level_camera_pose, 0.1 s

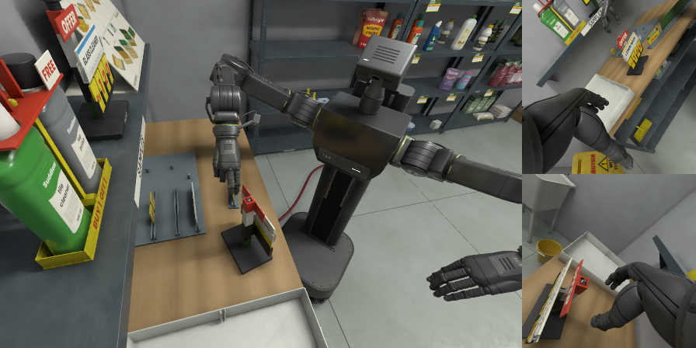R -39 472 450, -1 100 -6, 14 -6 -99, 54, tips 12 6 105, 20 72 105, 6 72 106, -8 34 55, -18 33 48. L 415 461 201, 0 100 -1, 100 0 -4, 81, tips 13 10 103, 18 -89 104, 3 -90 105, -11 -90 102, -24 -88 86. Base. Camera 1609, 5 70 72, 100 -7 0
R490618363499600494514494401054t500500500i500500500m500500500r500500500l500500500 L604615300500600499600500496081t500500500i500500500m500500500r500500500l500500500 B500500500

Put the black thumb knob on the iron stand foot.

R476623370496600492481491402054t500501500i500501500r500500501l500500502
